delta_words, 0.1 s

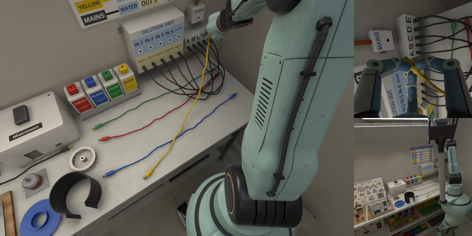R 136 427 701, -18 68 72, -23 68 -70, 13, tips 0 -13 131, 14 6 133, -13 6 132. Base. Head -32 58. Camera 695, 0 85 53, 100 0 0

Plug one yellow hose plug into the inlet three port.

R left 53 up 4 near 16 ccw 9 tipleft 2 close 13t500501500i488497492m511497492 B500500500
